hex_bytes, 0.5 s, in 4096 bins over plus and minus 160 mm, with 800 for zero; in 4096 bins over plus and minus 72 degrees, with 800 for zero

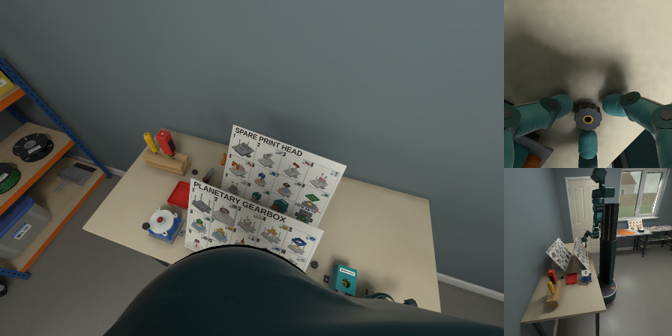R 352 846 21, 0 100 0, -28 0 -96, 33, tips 0 -25 152, 21 12 152, -21 12 152. Base. Camera 861, 0 82 57, 100 0 0

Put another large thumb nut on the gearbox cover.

8067FD7F8800800800DFD80085E8017B17D58018597C6800800800800
